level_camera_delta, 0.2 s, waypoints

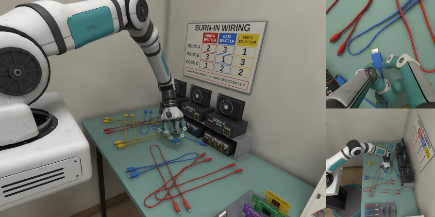R 81 442 759, 20 91 -37, -42 42 81, 38, tips 0 28 100, 11 1 143, 16 22 108, -16 22 108, -16 -6 145. Base. Camera 1305, 2 36 93, 100 -6 0

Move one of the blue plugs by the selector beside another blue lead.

R456499485500518500501i489499494m500500500r500500500l513504492 B500500500
